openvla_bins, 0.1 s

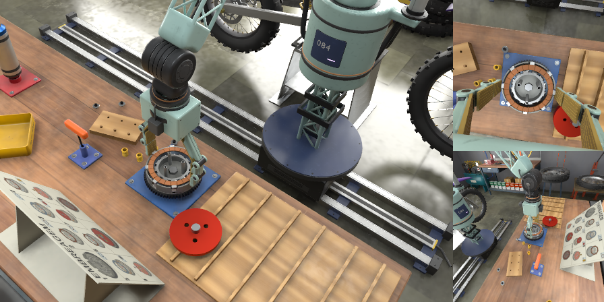R -144 36 1143, -7 65 75, 79 50 -36, 146. Base. Camera 960, 6 -66 -75

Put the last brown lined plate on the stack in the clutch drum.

128 128 128 128 128 128 232 128 128 128
